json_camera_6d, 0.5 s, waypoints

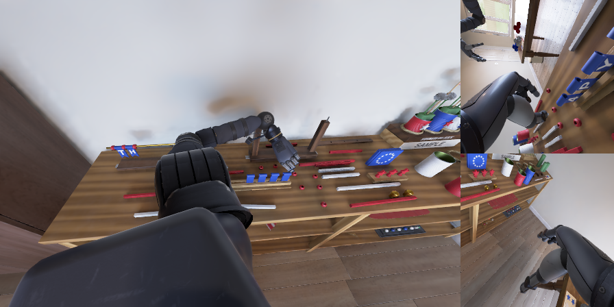R 502 297 145, 0 70 72, 94 -25 24, 96, tips 15 -12 123, 21 106 124, 4 106 125, -13 107 122, -28 104 102. L 258 51 658, 64 51 58, -6 -71 70, 20, tips 15 -23 124, 15 -71 125, 6 -44 74, -10 -40 66, -22 -39 60. Base. Head 70 46. Camera 1488, 0 -70 -72
{"right": {"position": [0.502, 0.297, 0.145], "rotation": [-0.342, -0.675, 0.654, 0.940, -0.245, 0.238], "gripper": 0.096, "thumb": [0.015, -0.012, 0.123], "index": [0.021, 0.106, 0.124], "middle": [0.004, 0.106, 0.125], "ring": [-0.013, 0.107, 0.122], "little": [-0.028, 0.104, 0.102]}, "left": {"position": [0.258, 0.051, 0.658], "rotation": [-0.765, 0.484, 0.425, -0.063, -0.714, 0.698], "gripper": 0.020, "thumb": [0.015, -0.023, 0.124], "index": [0.015, -0.071, 0.125], "middle": [0.006, -0.044, 0.074], "ring": [-0.010, -0.040, 0.066], "little": [-0.022, -0.039, 0.060]}, "base": [0.000, 0.000, 0.000], "head": [1.222, 0.801]}

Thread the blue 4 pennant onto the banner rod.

{"right": {"position": [0.502, 0.297, 0.145], "rotation": [-0.342, -0.675, 0.654, 0.940, -0.245, 0.238], "gripper": 0.096, "thumb": [0.015, -0.012, 0.123], "index": [0.021, 0.106, 0.124], "middle": [0.004, 0.106, 0.125], "ring": [-0.013, 0.107, 0.122], "little": [-0.028, 0.104, 0.102]}, "left": {"position": [0.256, 0.089, 0.699], "rotation": [-0.765, 0.484, 0.426, -0.063, -0.714, 0.698], "gripper": 0.019, "thumb": [0.016, -0.022, 0.124], "index": [0.015, -0.071, 0.125], "middle": [0.006, -0.043, 0.074], "ring": [-0.010, -0.040, 0.066], "little": [-0.021, -0.039, 0.060]}, "base": [0.000, 0.000, 0.000], "head": [1.220, 0.800]}
